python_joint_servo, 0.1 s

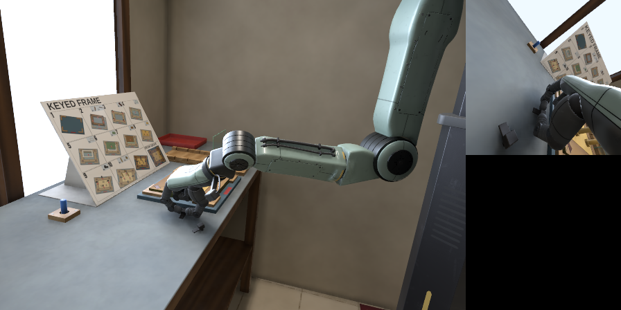R joints -68 -3 101 -36 -64 30, 361 419 -5, 30 -13 -94, 75 65 15, 1, tips 24 40 128, 30 67 131, 8 54 75, -13 51 68. Torso joints 703. Base. Camera -338 679 374, 84 -47 -28, -47 -88 7
arm.servo_j([-1.193, -0.058, 1.761, -0.635, -1.114, 0.523])
arm.gripper.move(0.001)
arm.move_thumb(0.024, 0.040, 0.128)
arm.move_index(0.030, 0.067, 0.131)
arm.move_middle(0.008, 0.054, 0.075)
arm.move_ring(-0.013, 0.051, 0.068)
torso.move(0.703)
base.move(0.000, 0.000, 0.000)

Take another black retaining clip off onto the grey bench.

arm.servo_j([-1.188, -0.062, 1.761, -0.632, -1.108, 0.520])
arm.gripper.move(0.000)
arm.move_thumb(0.027, 0.053, 0.122)
arm.move_index(0.028, 0.054, 0.123)
arm.move_middle(0.008, 0.053, 0.076)
arm.move_ring(-0.013, 0.050, 0.068)
